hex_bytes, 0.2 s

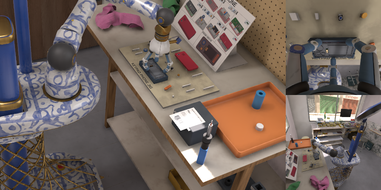R 190 1305 1602, -2 100 -1, -5 -1 -100, 71, tips 0 -42 147, 39 23 147, -37 21 146. Base. Camera 1351, 7 68 73, 100 -10 0

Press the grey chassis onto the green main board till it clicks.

7FD8007A18008008008128008008007EE7F2802800800800800800800
